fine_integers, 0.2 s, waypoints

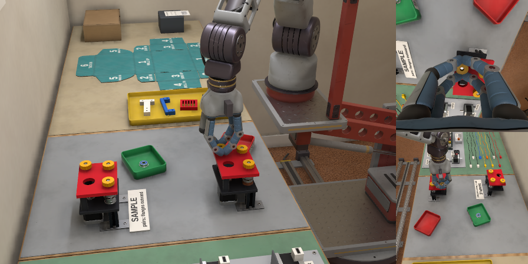R 637 456 920, 0 -1 -100, -99 -14 0, 0, tips 19 -4 146, 18 6 146, -18 5 146, -18 -5 147. Camera 839 1392 1502, -14 -86 -50, -99 16 0
63657,45619,91980,23615,-20612,38,0,1896,-407,14605,1842,604,14631,-1843,526,14630,-1842,-496,14651

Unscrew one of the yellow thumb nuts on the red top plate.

63649,45619,91980,27548,-14873,-53,0,1796,593,14005,1842,-1096,13731,-1842,-1174,13730,-1842,1204,13651
